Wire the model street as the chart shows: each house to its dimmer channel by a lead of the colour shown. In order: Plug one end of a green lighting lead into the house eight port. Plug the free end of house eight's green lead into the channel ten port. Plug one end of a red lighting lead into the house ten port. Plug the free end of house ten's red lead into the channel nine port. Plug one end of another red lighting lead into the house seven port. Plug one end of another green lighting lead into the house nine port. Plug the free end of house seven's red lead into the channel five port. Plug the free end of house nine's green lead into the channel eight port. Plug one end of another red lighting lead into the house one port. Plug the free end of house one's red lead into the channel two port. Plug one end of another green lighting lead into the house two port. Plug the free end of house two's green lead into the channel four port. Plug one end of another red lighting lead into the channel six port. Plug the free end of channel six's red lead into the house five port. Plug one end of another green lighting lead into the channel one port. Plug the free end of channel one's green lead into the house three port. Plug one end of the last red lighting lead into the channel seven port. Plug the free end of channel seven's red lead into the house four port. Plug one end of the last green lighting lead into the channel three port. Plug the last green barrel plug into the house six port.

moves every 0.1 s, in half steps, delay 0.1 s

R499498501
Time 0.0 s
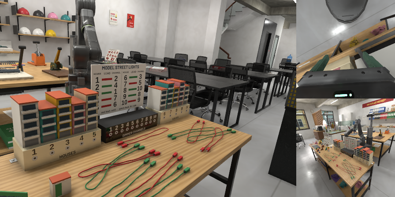C515 R420575499500600500592500540110e406455567

E510503
E534511
E568522
R501500501 E600533
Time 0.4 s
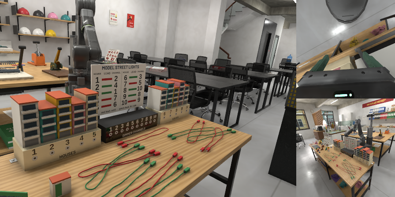C515 R420575499500600500592500540110e406455567

E622541
E627543
E615539
E588529
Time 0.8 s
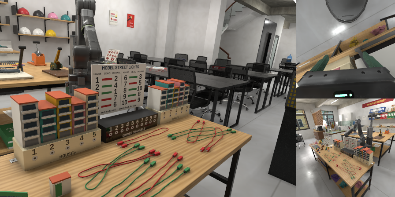C515 R420575499500600500592500540110e406456567

hold
hold
hold
hold
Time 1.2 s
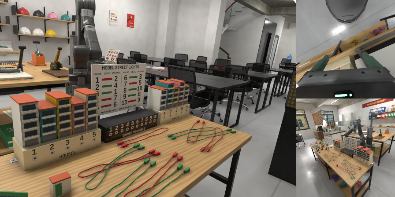C515 R420575499500600500592500540110e406456567

hold
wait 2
R492476510
R486446520
R480412528
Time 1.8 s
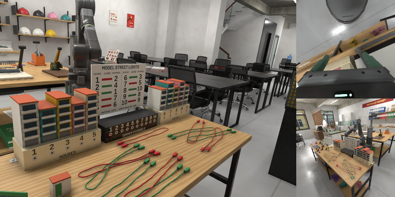C515 R419572500500600500592500540110e406455569

R480388528
R484376522
R490372514
R494372508
